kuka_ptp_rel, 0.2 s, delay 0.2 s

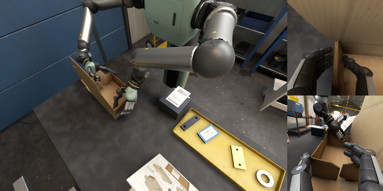R joints 72 62 -106 97 6 53 139, 516 -124 86, 2 100 -8, 97 0 25, 89, tips 0 -76 144, 23 30 147, 0 31 147, -23 51 146. L joints 101 25 -117 119 -66 -50 -91, 588 92 49, 75 -3 -66, -4 -100 0, 26, tips 0 28 145, 23 -16 147, 0 -16 147, -23 -16 147. Torso joints 712. Base. Camera 707 421 632, -38 -42 -82, -69 72 -5

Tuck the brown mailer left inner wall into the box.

R: GRIP(87.3)
L: PTP_REL {A1 -0.28, A2 -0.07, A3 -0.16, A4 -0.04, A5 0.16, A6 -0.32, A7 -0.02}
L: GRIP(17.5)
L: SET_index({index_x 0.0, index_y 2.8, index_z 0.0})
L: SET_middle({middle_x 0.0, middle_y 2.8, middle_z 0.0})
L: SET_ring({ring_x 0.0, ring_y 2.8, ring_z 0.0})
